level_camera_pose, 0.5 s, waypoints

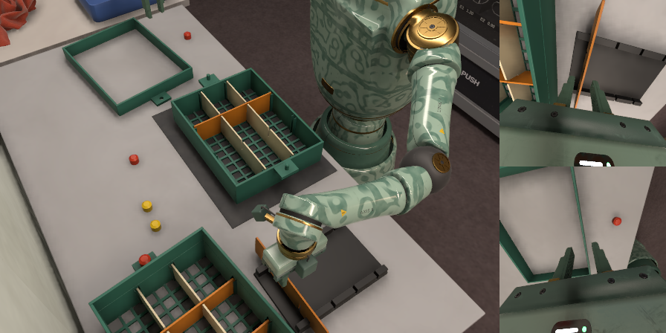R -283 786 1216, 0 100 1, 72 -1 69, 34. L 82 831 387, 0 100 0, 84 0 55, 30. Base. Camera 935, 0 79 62, 100 0 0
R429697554500600501572499569034 L521708347500600500584500555030 B500500500

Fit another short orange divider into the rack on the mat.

L521720347499600500584501555031
